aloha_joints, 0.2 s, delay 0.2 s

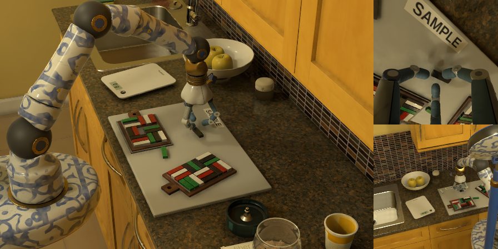R joints -25 34 -17 90 11 58 87, 553 112 33, 0 -1 -100, 13 -99 1, 28, tips 0 -22 132, 19 11 133, -19 11 133. Torso joints 525. Base. Camera 12 -1372 1056, 27 79 -54, 94 -33 -1
[-0.430, 0.602, -0.291, 1.566, 0.188, 1.004, 1.527, 0.20, 0.000, -0.022, 0.132, 0.019, 0.011, 0.133, -0.019, 0.011, 0.133, 0.525, 0.000, 0.000, 0.000]

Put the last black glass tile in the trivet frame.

[-0.428, 0.600, -0.290, 1.593, 0.189, 0.978, 1.522, 0.19, 0.000, -0.021, 0.133, 0.019, 0.011, 0.133, -0.019, 0.011, 0.133, 0.525, 0.000, 0.000, 0.000]
